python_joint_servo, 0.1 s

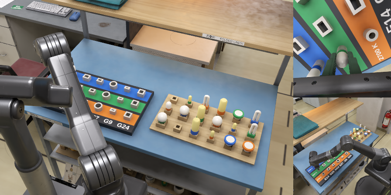R joints -49 64 49 0 67 168, 552 474 930, 0 0 -100, -88 48 0, 25. Torso joints 527. Base. Camera -411 -335 1997, 66 25 -71, 36 -93 1
arm.servo_j([-0.862, 1.120, 0.847, 0.000, 1.175, 2.936])
arm.gripper.move(0.025)
torso.move(0.527)
base.move(0.000, 0.000, 0.000)

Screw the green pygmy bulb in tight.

arm.servo_j([-0.861, 1.120, 0.846, 0.000, 1.177, 2.944])
arm.gripper.move(0.040)
